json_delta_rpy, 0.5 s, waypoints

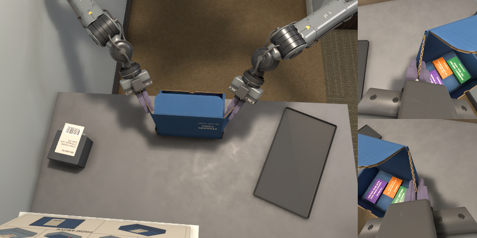R 661 -155 971, 64 43 -64, 56 -83 0, 6. L 654 121 971, 66 -40 -64, -52 -85 0, 6. Base. Camera 1019 52 1903, -33 -10 -94, -13 99 -6

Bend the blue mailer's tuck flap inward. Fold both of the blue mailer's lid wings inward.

{"right": {"position": {"x": -3.6, "y": 8.4, "z": 0.0}, "rotation": {"roll": 0.1, "pitch": 0.0, "yaw": -10.8}, "grip": 0.36}, "left": {"position": {"x": -3.1, "y": -10.3, "z": -0.9}, "rotation": {"roll": -0.1, "pitch": -0.1, "yaw": 10.7}, "grip": 0.34}, "base": {"forward": 0.0, "left": 0.1, "turn_left": 0.0}}
